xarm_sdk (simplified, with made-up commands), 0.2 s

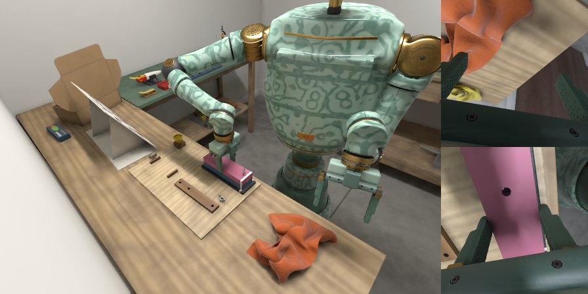R 320 -236 67, 0 1 -100, -96 27 0, 58. L 419 156 143, 42 0 -91, 0 100 0, 110. Base. Camera 891 101 677, -66 -41 -62, -48 87 -7
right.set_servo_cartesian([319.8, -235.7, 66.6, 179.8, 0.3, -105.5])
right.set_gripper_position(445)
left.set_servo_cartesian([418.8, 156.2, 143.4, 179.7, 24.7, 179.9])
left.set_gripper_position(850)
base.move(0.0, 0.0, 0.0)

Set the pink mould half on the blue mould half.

right.set_servo_cartesian([319.0, -235.0, 66.2, 179.8, 0.3, -105.5])
right.set_gripper_position(569)
left.set_servo_cartesian([418.7, 156.3, 143.4, 179.7, 24.7, 179.9])
base.move(0.1, 0.0, 0.0)
